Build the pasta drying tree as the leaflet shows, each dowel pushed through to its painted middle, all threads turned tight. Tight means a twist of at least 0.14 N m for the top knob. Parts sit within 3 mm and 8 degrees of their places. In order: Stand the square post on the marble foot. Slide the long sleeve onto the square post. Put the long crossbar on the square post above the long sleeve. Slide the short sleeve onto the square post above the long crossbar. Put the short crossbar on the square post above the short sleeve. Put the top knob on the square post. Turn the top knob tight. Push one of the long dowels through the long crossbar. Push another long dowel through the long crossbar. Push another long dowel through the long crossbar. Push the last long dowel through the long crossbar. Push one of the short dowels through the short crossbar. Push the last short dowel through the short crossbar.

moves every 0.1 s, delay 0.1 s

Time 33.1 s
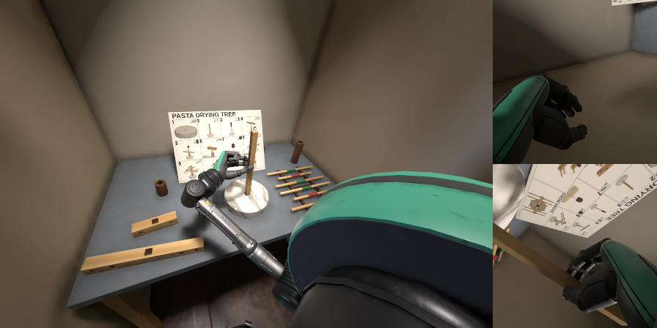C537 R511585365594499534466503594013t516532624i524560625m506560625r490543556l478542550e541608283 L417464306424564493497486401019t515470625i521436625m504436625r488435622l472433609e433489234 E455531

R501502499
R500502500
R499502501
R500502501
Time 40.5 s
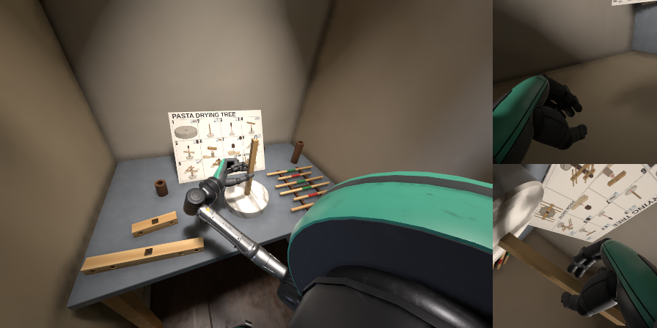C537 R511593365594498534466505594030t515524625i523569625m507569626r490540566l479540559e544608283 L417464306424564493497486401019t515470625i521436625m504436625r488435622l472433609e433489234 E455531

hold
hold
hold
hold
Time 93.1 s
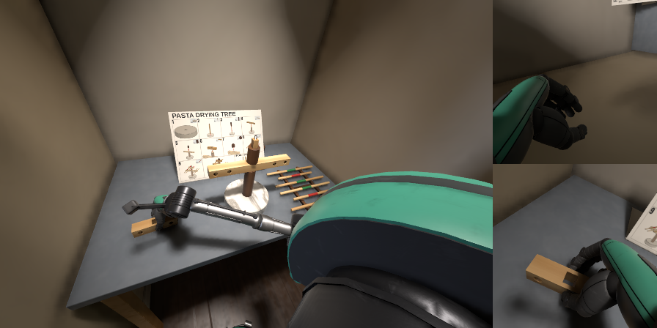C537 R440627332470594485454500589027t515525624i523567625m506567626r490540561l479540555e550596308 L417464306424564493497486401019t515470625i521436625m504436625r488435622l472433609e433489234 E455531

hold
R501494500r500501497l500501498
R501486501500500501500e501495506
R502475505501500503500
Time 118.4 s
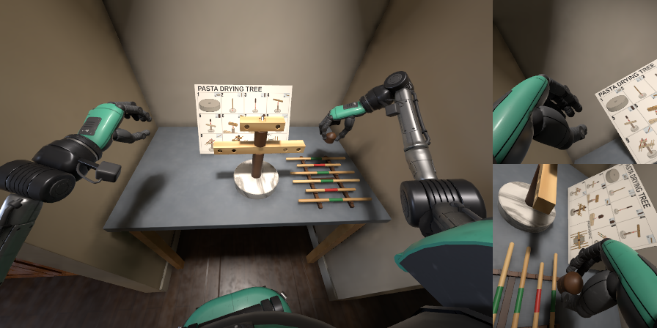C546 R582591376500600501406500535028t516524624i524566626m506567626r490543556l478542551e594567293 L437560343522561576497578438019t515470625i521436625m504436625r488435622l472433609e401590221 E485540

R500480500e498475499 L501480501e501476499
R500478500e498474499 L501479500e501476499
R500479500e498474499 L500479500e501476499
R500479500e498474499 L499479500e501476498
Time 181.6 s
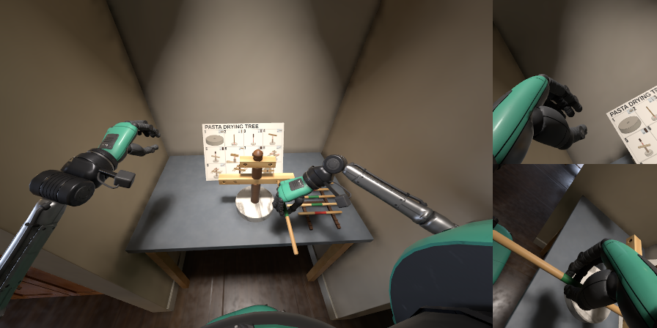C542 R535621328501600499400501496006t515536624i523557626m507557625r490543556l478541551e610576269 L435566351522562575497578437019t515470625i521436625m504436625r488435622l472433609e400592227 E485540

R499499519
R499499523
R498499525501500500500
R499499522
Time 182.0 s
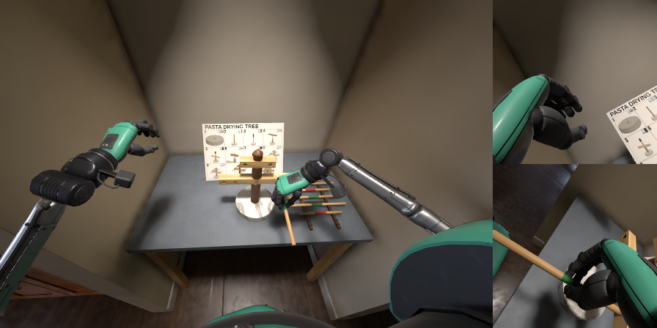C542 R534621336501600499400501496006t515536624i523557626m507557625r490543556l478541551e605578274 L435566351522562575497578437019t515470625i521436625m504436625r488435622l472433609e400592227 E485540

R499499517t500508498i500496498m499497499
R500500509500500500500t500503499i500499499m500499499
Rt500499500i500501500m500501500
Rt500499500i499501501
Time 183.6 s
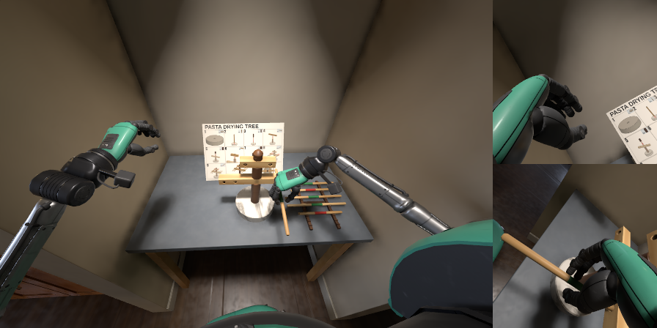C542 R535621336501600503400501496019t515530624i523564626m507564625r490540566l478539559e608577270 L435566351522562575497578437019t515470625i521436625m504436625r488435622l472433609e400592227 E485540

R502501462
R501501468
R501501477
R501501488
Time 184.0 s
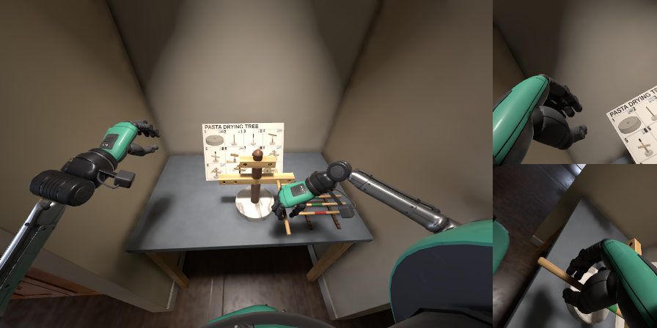C541 R535622322500600505400500496019t515530624i523564626m507564625r490540566l478539559e615571262 L435566351522562575497578437019t515470625i521436625m504436625r488435622l472433609e400592227 E485540

hold
hold
R500500500t500503500i500496500m500497500
Rt500505500i500494500m500495500
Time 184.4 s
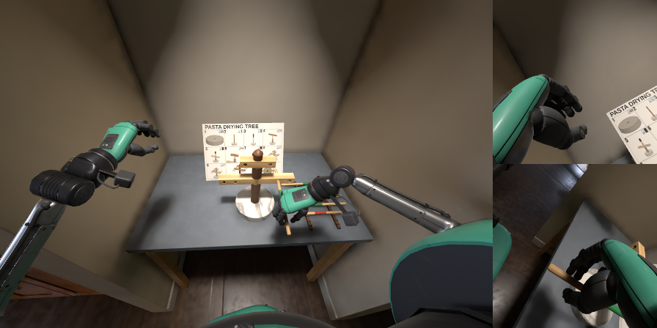C542 R535622320500600504400500496019t515530624i523564626m507564625r490540566l478539559e615571261 L435566351522562575497578437019t515470625i521436625m504436625r488435622l472433609e400592227 E485540

Rt500505500i500494500m500495500
Rt500505500i500493500m500495500
Rt500499500i500497500m500495500
Ri500499499m500494500
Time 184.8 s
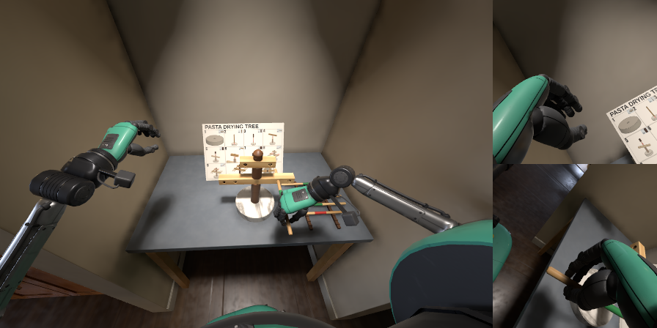C542 R535622320500600504400500496009t515534625i524557627m507558626r490540566l478539559e615571261 L435566351522562575497578437019t515470625i521436625m504436625r488435622l472433609e400592227 E485540

Rt500506498i499496498m500499499
Rt501513497i499494498m499499498r500500498l501500498
Rt501516495i499493498m499498497r500500497
Rt501513496m499496498l501500497
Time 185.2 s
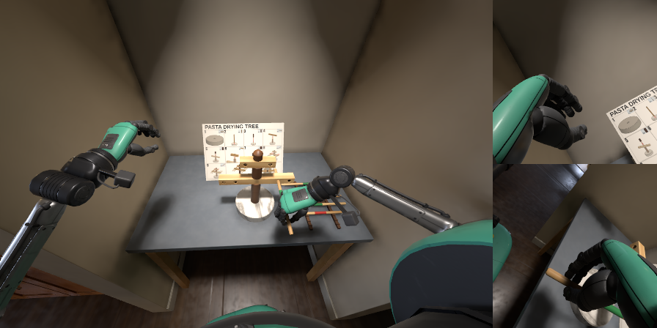C542 R535622320500600504400500496008t515534625i524556626m506557625r490540565l479539558e615571261 L435566351522562575497578437019t515470625i521436625m504436625r488435622l472433609e400592227 E485540

Ri498492497m500495498r500500497
Rr500500497l501500498
Rr500500497l500500498
hold
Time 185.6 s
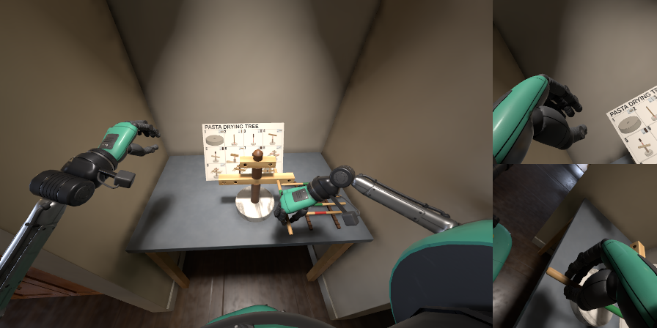C542 R535622320500600504400500496007t515534624i524556626m506557625r490540560l479539555e615571261 L435566351522562575497578437019t515470625i521436625m504436625r488435622l472433609e400592227 E485540

R500499500499500500500r500500497l500500498
R500497500
R501496501498500499500r500501498l500501498
R501495503498499499500
R500496508497499500500
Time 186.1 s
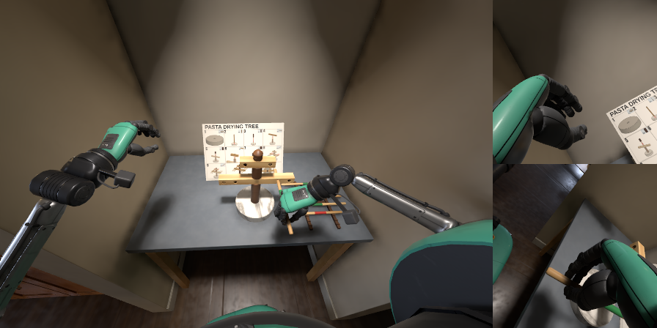C542 R535621320501600502400501496007t515534624i523556626m506557625r490541558l479540553e615571262 L435566351522562575497578437019t515470625i521436625m504436625r488435622l472433609e400592227 E485540

R499497513r499501499l500501499
R499499518
R499499521
R499499522m500496498r500501499l500501499
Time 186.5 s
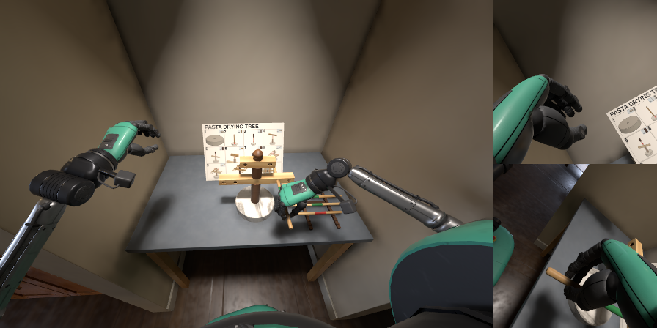C542 R535620326500600500400500495007t515534624i523556626m506557625r490542557l478541552e612574267 L435566351522562575497578437019t515470625i521436625m504436625r488435622l472433609e400592227 E485540

R498499523
R498500524501499500500
R498499525
R499499524
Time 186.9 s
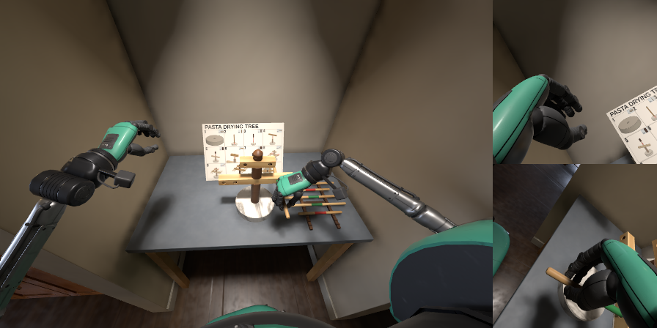C542 R535620335500600500400500494007t515534624i524556626m507557625r490542556l478542551e606577273 L435566351522562575497578437019t515470625i521436625m504436625r488435622l472433609e400592227 E485540

R500500520
R500500513
R500499506
hold
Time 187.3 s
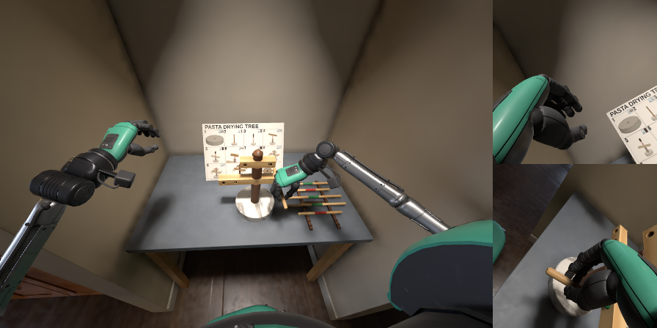C542 R535620342500600500400500494007t515534624i523556626m507557625r490542556l478542551e603578277 L435566351522562575497578437019t515470625i521436625m504436625r488435622l472433609e400592227 E485540

hold
R500500499500499500500
R500500500
hold
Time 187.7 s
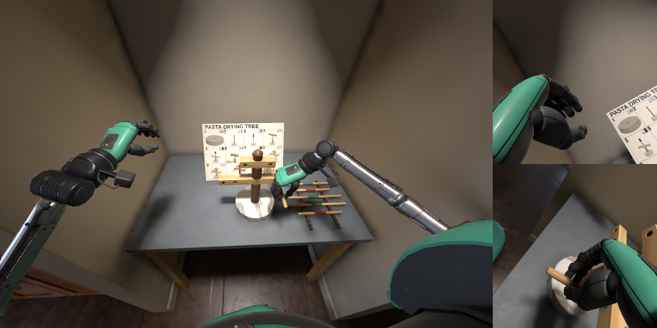C542 R535620342500600500400500494007t515534624i523556626m507557625r490542556l478542551e603578277 L435566351522562575497578437019t515470625i521436625m504436625r488435622l472433609e400592227 E485540

Rt501509498i499494498m499497499r500501500
Rt500503499i500498499m500499499r500501500
Rt500499500i500501500m500501500r500499500
Ri500502500r500499500
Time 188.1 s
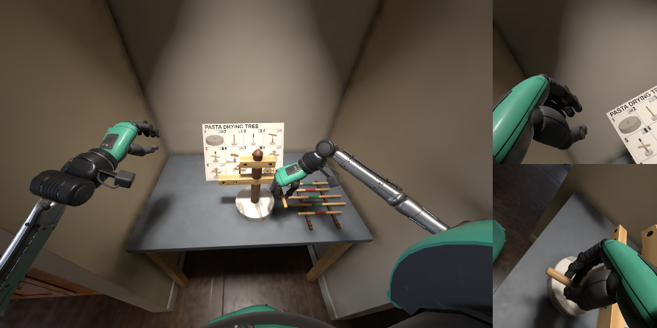C542 R535620342500600500400500494010t515533625i524557626m507558625r490542556l478542551e603578278 L435566351522562575497578437019t515470625i521436625m504436625r488435622l472433609e400592227 E485540

Rt500499500i500502500m500502500
Rt500498500i500502500m500503500
Rt500496500i500506500m500505500r500500501l500499501
Rt500497500r500499502
Rt500499500r500499506l501498505
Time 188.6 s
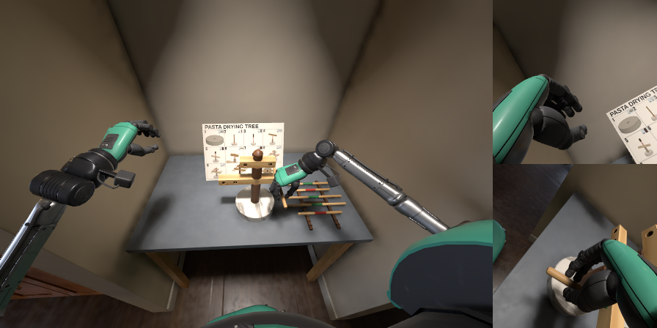C542 R535620342500600500400500493017t515530625i524562626m507562625r490542557l478541551e603578277 L435566351522562575497578437019t515470625i521436625m504436625r488435622l472433609e400592227 E485540

Ri500501500r500499505l501499503
R500499500l501499506
R500493500r500500502
R500487500r500500502l500499504
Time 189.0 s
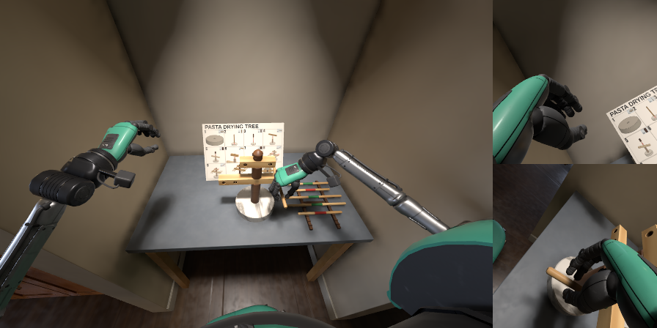C542 R535620342500600500400500493019t515529625i524564626m507564625r490541562l479540557e603578278 L435566351522562575497578437019t515470625i521436625m504436625r488435622l472433609e400592227 E485540

R500483500r500500502
R500484500r500500502
R500489500r500500502
hold
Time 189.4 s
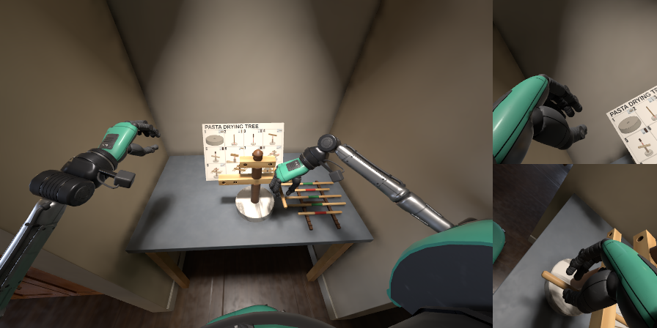C542 R535614342500600500400500494019t515530625i524564626m507564625r490540565l478539560e604577279 L435566351522562575497578437019t515470625i521436625m504436625r488435622l472433609e400592227 E485540

hold
hold
R504497499499503500500t501503500i500498500m500499500
R509494498498507500500t501507498i500496499m499497499r500500499l501500499
R516494499498512501500t500502500i500498500m500499500r500500501l501500500
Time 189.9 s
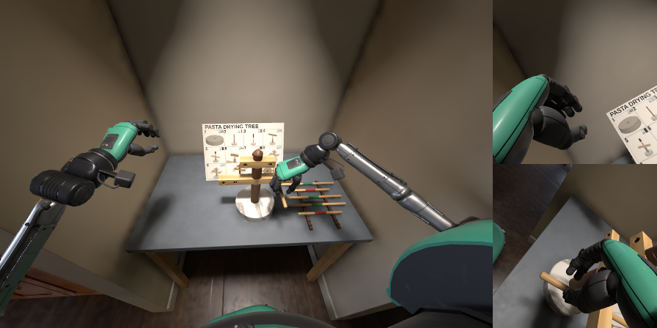C542 R536613342500600500400500496017t515531625i524563626m507563625r490540566l478539560e605576277 L435566351522562575497578437019t515470625i521436625m504436625r488435622l472433609e400592227 E485540

R521496500498515501500t500505498i500497499m500498499r500500499l500500499
R526501502498518500500t500499500i500499500m500499500r500500501l500500501
R529506504498520500500t500502500i500498500l500501500
R531511507499521500500t500504499i499497499m500498499r500500498l500501498
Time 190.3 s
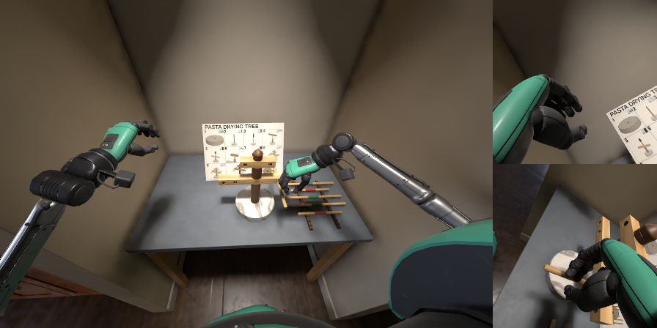C541 R544612342499600497402500518010t515535623i524560625m506561625r490540566l479539560e612571270 L435566351522562575497578437019t515470625i521436625m504436625r488435622l472433609e400592227 E485540

R532515510499521499500t501509498i499496499m500496499l501500497
R532518511499520499500t500497501i500502501m500500501r500500501l500499501
R532519512500520499500i501503501r500500502l500500502
R531520513500520498500l500500502
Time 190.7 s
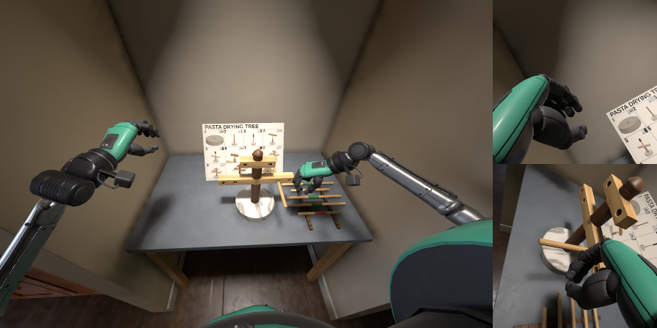C542 R557618346498600496411500545006t516538623i523559625m506559625r490540565l479539559e615570263 L435566351522562575497578437019t515470625i521436625m504436625r488435622l472433609e400592227 E485540

R529520514500521498500i500501500m500501500
R527521515500521499500
R525521514501521499500
R523521514501520498500
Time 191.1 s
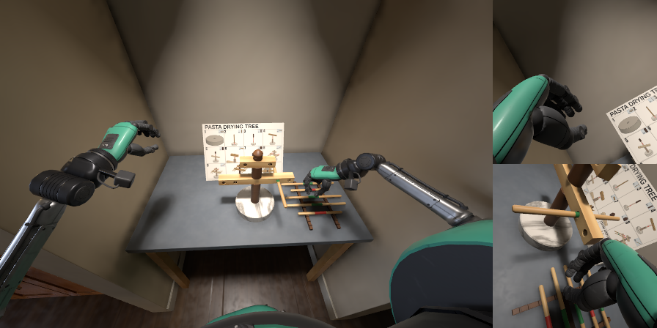C542 R568626352498600496427501569012t515533624i524560625m506561625r490540566l479539560e615572260 L435566351522562575497578437019t515470625i521436625m504436625r488435622l472433609e400592227 E485540

R521520513501520498500
R518520513501520499500
R517520512501521499500
R514520511501520498500
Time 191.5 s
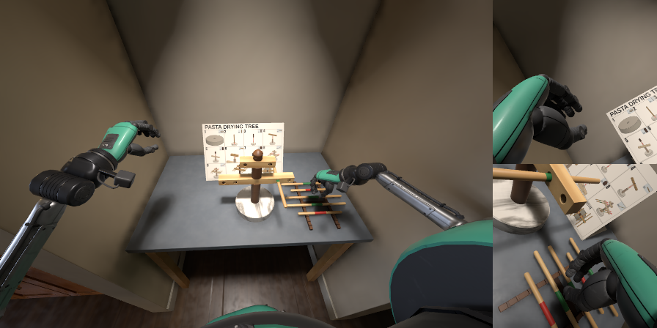C542 R577635357499600498450502586012t515533624i523560625m506561625r490540566l479539560e613575258 L435566351522562575497578437019t515470625i521436625m504436625r488435622l472433609e400592227 E485540

R512520509500520498500
R509519508501520499500
R508520506501520499500
R505521504501518499500
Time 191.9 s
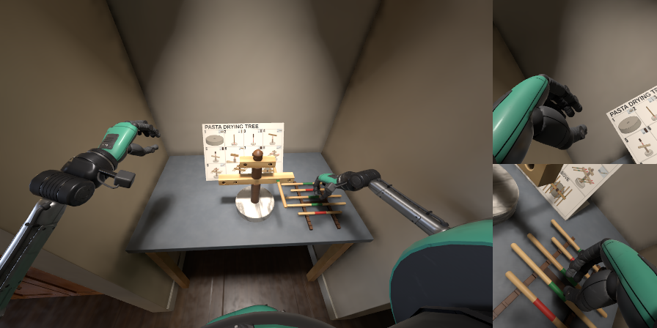C542 R582643361500600499476501597012t515533624i523560625m506561625r490540566l479539560e609582258 L435566351522562575497578437019t515470625i521436625m504436625r488435622l472433609e400592227 E485540

R503520503501514499500
R502517502501510499500
R501513501500506499500
R500507500
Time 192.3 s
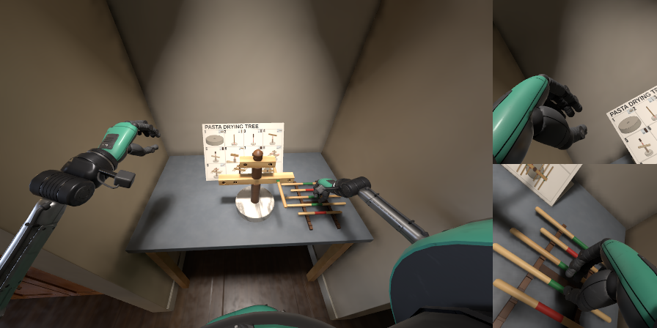C542 R583650362501600499494501600012t515533624i523560625m506561625r490540566l479539560e604587257 L435566351522562575497578437019t515470625i521436625m504436625r488435622l472433609e400592227 E485540

hold
hold
R500503500
R500507501
